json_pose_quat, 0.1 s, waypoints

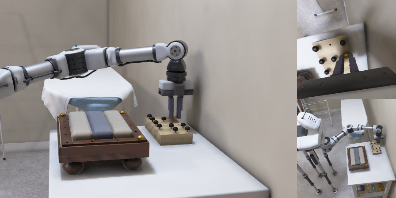R 869 60 57, 0 0 -100, 100 0 0, 16. Base. Camera 464 -1185 384, 24 95 -20, 97 -24 2
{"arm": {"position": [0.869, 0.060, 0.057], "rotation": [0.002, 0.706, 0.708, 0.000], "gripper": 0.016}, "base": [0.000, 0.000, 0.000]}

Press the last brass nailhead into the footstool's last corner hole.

{"arm": {"rotation": [0.002, 0.704, 0.710, -0.002], "gripper": 0.000}}
